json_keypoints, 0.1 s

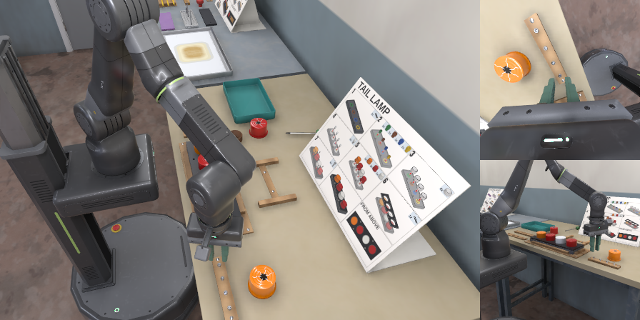R 295 -469 66, 0 0 -100, -94 35 0, 20. Base. Camera 236 -892 760, 18 70 -69, 97 -25 0
{"arm": {"points": [294.2, -468.8, 185.7, 313.5, -476.0, 65.7, 276.0, -461.8, 65.6]}, "base": [0.0, 0.0, 0.000]}

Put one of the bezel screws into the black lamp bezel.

{"arm": {"points": [294.9, -468.7, 181.9, 314.2, -475.9, 62.0, 276.6, -461.7, 61.9]}, "base": [0.0, -0.1, 0.000]}
